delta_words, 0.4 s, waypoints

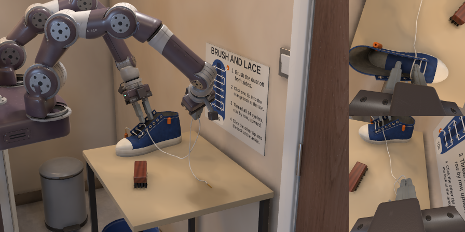R 63 553 1510, -6 76 65, 80 -35 48, 0. L -114 660 1764, 33 91 -26, -82 14 -55, 26. Base. Camera 782, 0 35 94, 100 1 0

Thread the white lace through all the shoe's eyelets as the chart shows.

R right 0 tipaway 1 close 1 L right 1 B500501500
